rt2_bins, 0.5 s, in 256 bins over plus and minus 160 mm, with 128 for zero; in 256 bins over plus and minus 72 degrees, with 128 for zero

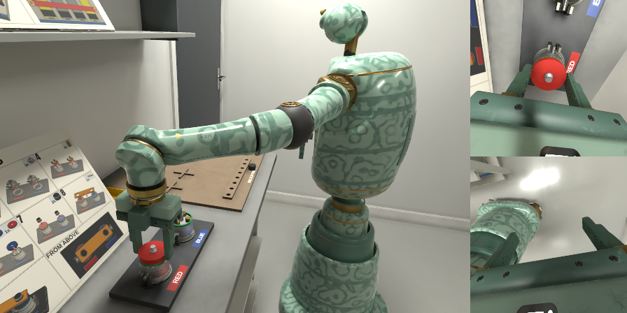R 286 -295 767, 0 0 -100, 28 -96 0, 110. L 274 778 928, 0 0 -100, -97 -25 0, 57. Base. Camera -87 1119 1331, 43 -81 -39, -88 -48 3

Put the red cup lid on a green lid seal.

0 128 128 128 128 128 128 0 129 128 128 128 128 128 87 128 128 128
